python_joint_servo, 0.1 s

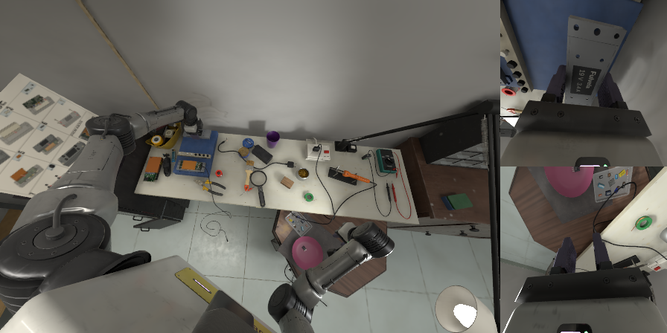R joints 3 -9 15 115 -11 -115 1, 385 -276 169, 0 0 -100, 34 94 0, 30. L joints 47 54 -77 55 82 -58 -64, 492 553 88, -1 0 -100, 90 43 -1, 52. Torso joints 493. Base. Head 32 68. Camera 209 30 867, 32 20 -93, 53 -85 0
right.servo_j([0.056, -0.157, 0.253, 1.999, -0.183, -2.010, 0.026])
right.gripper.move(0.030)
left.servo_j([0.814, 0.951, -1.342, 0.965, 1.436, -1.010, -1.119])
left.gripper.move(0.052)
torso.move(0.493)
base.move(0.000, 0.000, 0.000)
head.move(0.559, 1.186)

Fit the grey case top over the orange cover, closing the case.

right.servo_j([0.055, -0.157, 0.253, 1.999, -0.184, -2.009, 0.027])
left.servo_j([0.789, 1.053, -1.405, 1.178, 1.422, -0.976, -0.986])
left.gripper.move(0.042)
head.move(0.556, 1.185)
